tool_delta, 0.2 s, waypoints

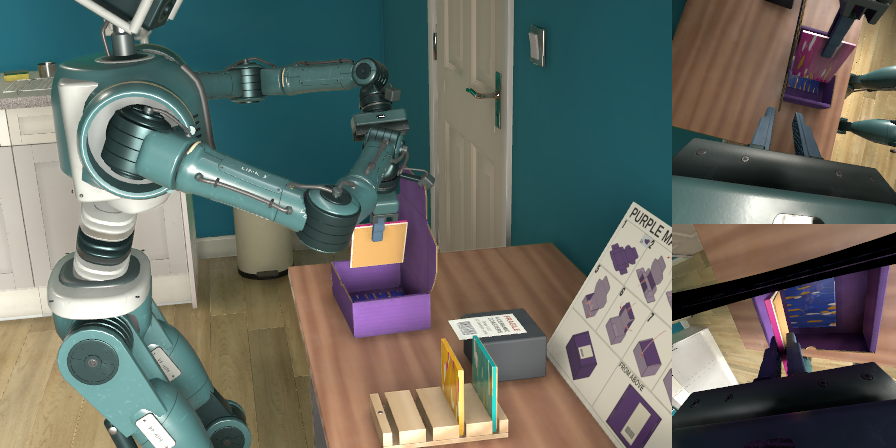R 49 599 1704, -8 91 40, 17 40 -90, 9. L 82 524 1878, 12 86 -49, -98 3 -20, 26. Base. Camera 1520, -2 32 95, 100 5 0

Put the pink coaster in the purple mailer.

R499502543500500500499 L500500500
